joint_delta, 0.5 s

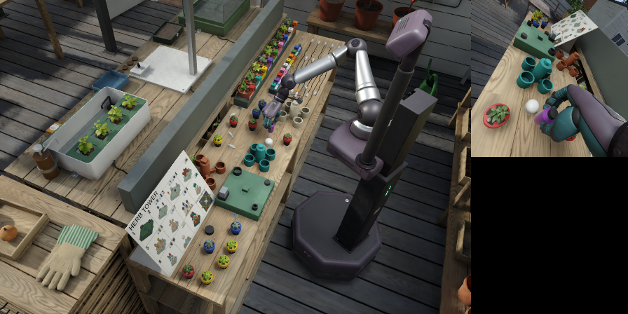R joints 36 72 69 105 -46 37 -51, 451 203 94, 0 0 -100, -7 100 0, 23, tips 15 26 124, 25 63 126, 6 65 125, -10 40 59, -21 40 53. Torso joints 704. Base. Camera -479 1282 1461, 49 -44 -75, -65 -76 3

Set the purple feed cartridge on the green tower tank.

R325343494514522405764486t504530489i497484495m499486494r500501498l500501499
